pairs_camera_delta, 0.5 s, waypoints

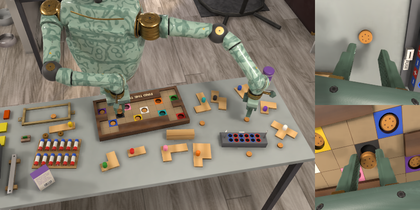R -191 29 1634, -1 65 76, -97 18 -17, 26. L 459 33 1626, 0 66 75, -28 72 -63, 37. Base. Camera 2195, 1 -65 -76

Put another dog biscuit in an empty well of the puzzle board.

R: position x=-2 y=+5 z=+7 rotation rx=+0.2 ry=-0.4 rz=-0.3 grip=-1 | L: position x=-1 y=+9 z=+15 | base forward=+0 left=+0 turn_left=+0.0
